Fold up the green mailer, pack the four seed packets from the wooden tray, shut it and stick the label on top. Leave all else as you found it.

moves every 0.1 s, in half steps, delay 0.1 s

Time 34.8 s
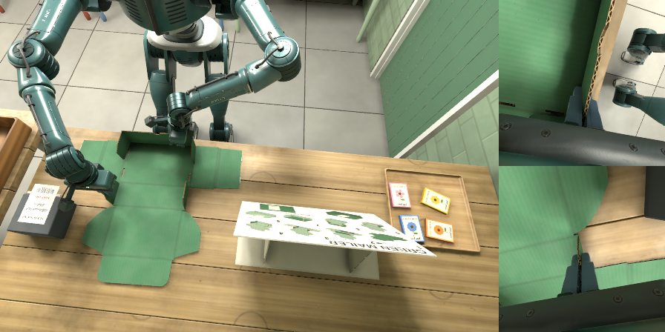C567 R394694313498600493400499507003e358630380 L442702359479598502508500600003e523626378

R505482540486500503500
R511488543489502506500
R518494544489506511500
R522502545487512515500 L501510496500496500500
R525508546487518515500e506486497 L501510496
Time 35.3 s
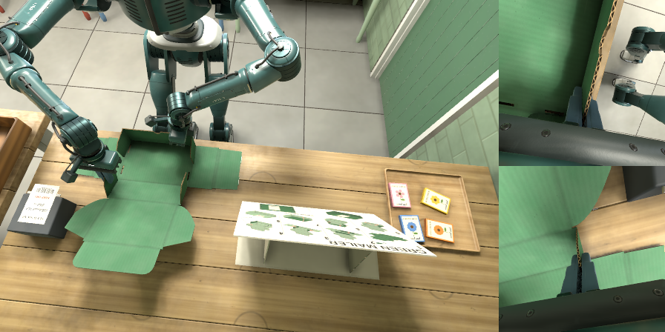C567 R395692322486597479402490516003e348626383 L443702360479598503509499600003e523626378

R524512544487522510500e510490496
R525516543487524504500e509496497
R522524540486522497500e501506499
R519530540483516491505e487516504
R517538537482510484500e476522510 Le500506500
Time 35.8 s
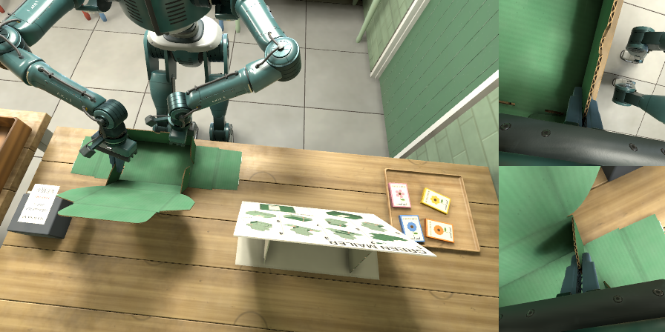C567 R399695333475590464408490539004e348624383 L443702360479598502509500600003e523627378

R514544531483504480500
R510546521487500484500
R508548511494498489500
R506544503
R503540500503500494505
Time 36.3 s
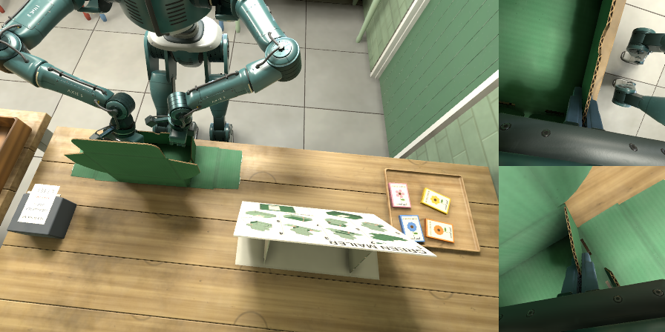C567 R401703337481588455408501540003e344630385 L443702359479598501508500600003e523627378

R501536499
R501532499
hold
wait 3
R499526499501498499490 L501506499
R499522499 L501502499500500500522
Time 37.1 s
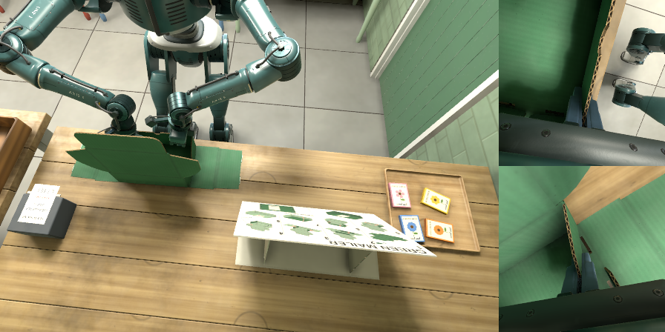C567 R401704337482588456409501541003e344631385 L443702359479598502508500600003e523627378

R499516499 L501500499
R499512499 L501492499
L511456497
L524418496501498499500e525454514
L534406498503492500500e537448523
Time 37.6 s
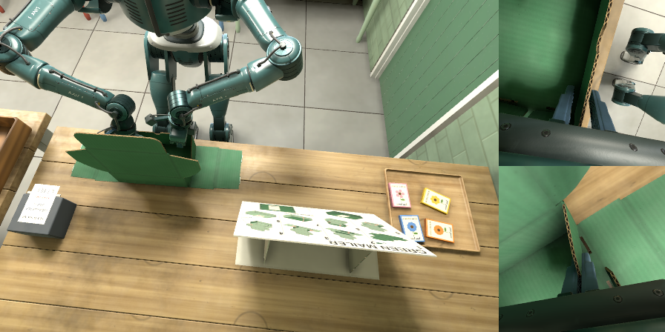C567 R401704337482588456408501540002e344631385 L445695359479598501508500600025e527622380

R500512497501500499500 L541420499504482501494e544458530
L555446499510462502500
L566470499516442502491
L574488498518430504500
L578498494521426507496
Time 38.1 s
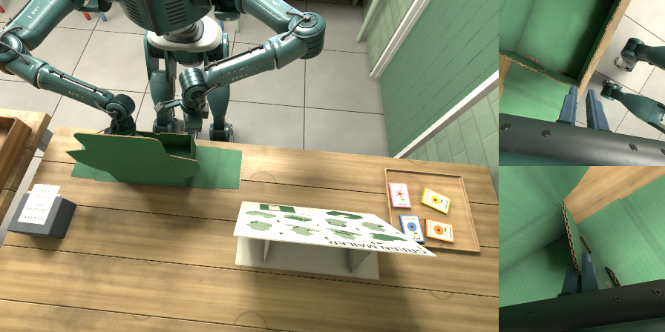C567 R401704337482588456409501540002e344631385 L459679359477597502473492596014e542616391

L578510488524430510500
L575520477527438513500e546518550
L572530465527444519500e532522539
L573538457527446521500e525528531
Re500504500 L571544453528448526500e518528524
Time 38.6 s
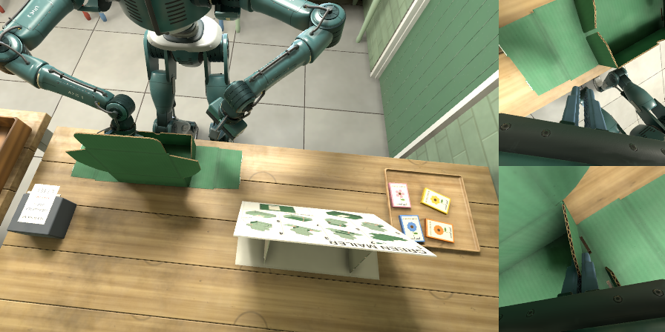C567 R401704337482588456409501540002e344630385 L480684353461592507426464557009e553622403

L571544450527450527491
L571544447527452527500
L567542448525454526500
L541528468515470516500
L517512486506488506500
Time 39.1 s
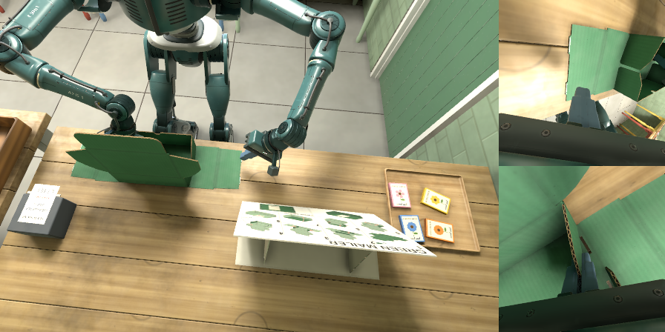C567 R401704337482588456409501540002e344630385 L499695339437577505423437509000e554630405

hold
hold
L499502499501500499500
hold
hold
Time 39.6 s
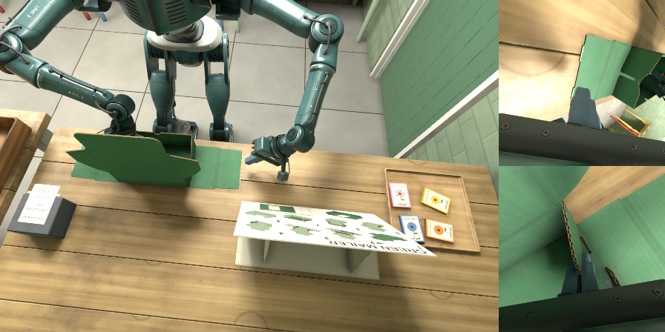C567 R401704337482588456409501540002e344630385 L500695338436577505424436506000e554630404

R499508499500498494500 L499510499500500503500
R499506499502498490500 L496518499500500506500
R499502499502500487500 L493520499500500506500
R499500499500500489500 L494518497500500506500
R500500497499500490500 L492518500500502506500
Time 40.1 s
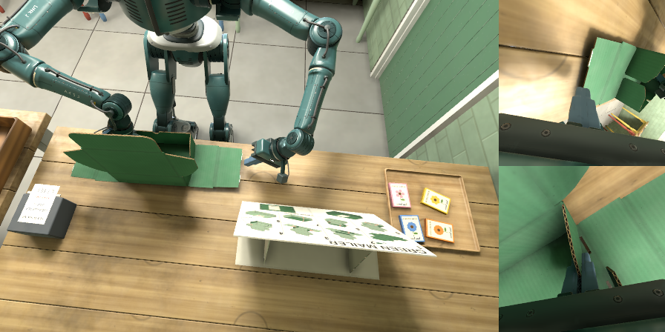C567 R400703337488589456409508540002e340630387 L499699338433574505427432506000e553633403

R500500497499500493500 L487518501500502506500
R501500499500500494500 L473512501
L460502502500500500510
L458486502500500503508e496492493
R500502500499500501500 L460470502501500510518e499488496
